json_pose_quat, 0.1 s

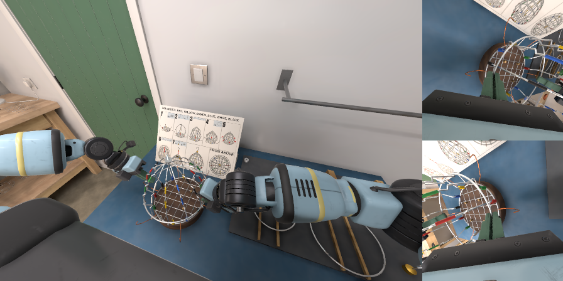R 392 119 109, 20 49 -85, 1 -87 -50, 3. L 398 352 109, 20 -50 -84, 0 -86 51, 3. Base. Head 18 40. Camera 164 26 581, 73 24 -64, 31 -95 0
{"right": {"position": [0.392, 0.119, 0.109], "rotation": [0.258, -0.961, 0.023, -0.096], "gripper": 0.003}, "left": {"position": [0.398, 0.352, 0.109], "rotation": [0.263, 0.960, 0.027, 0.095], "gripper": 0.003}, "base": [0.000, 0.000, 0.000], "head": [0.315, 0.699]}

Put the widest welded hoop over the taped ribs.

{"right": {"position": [0.392, 0.118, 0.108], "rotation": [0.257, -0.962, 0.024, -0.092], "gripper": 0.018}, "left": {"position": [0.398, 0.353, 0.107], "rotation": [0.263, 0.960, 0.023, 0.094], "gripper": 0.013}, "head": [0.316, 0.699]}
